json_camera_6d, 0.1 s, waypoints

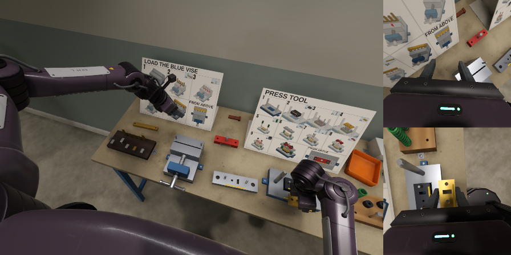R 410 272 644, 38 66 64, -32 75 -58, 40. L -61 -77 781, 47 28 84, 52 68 -52, 57. Base. Camera 1618, 0 -61 -80
{"right": {"position": [0.410, 0.272, 0.644], "rotation": [0.870, -0.015, -0.493, -0.318, 0.747, -0.584], "gripper": 0.040}, "left": {"position": [-0.061, -0.077, 0.781], "rotation": [0.714, -0.680, -0.169, 0.521, 0.677, -0.520], "gripper": 0.057}, "base": [0.000, 0.000, 0.000]}

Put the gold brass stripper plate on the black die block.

{"right": {"position": [0.421, 0.232, 0.651], "rotation": [0.869, -0.015, -0.494, -0.318, 0.748, -0.583], "gripper": 0.030}, "left": {"position": [-0.061, -0.077, 0.782], "rotation": [0.714, -0.679, -0.171, 0.519, 0.678, -0.520], "gripper": 0.058}, "base": [0.000, 0.001, 0.000]}
